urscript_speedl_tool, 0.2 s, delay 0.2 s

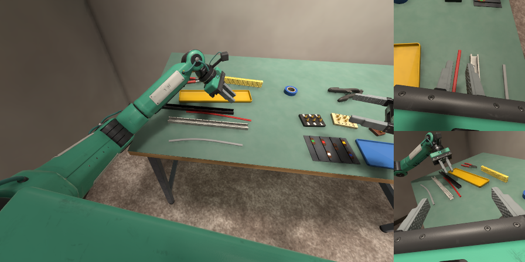R 481 353 372, -81 17 57, 58 2 82, 110. L 140 446 532, 75 65 -15, -23 5 -97, 23. Camera 564, 0 78 63, 100 0 0

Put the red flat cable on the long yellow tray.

speedl(in_tool([0.000, 0.000, 0.000, 0.00, 0.00, 0.00]), a=5) # right
rq_move(0) # right
speedl(in_tool([-0.019, 0.001, 0.064, -0.04, -0.05, 0.00]), a=5) # left
rq_move(202) # left
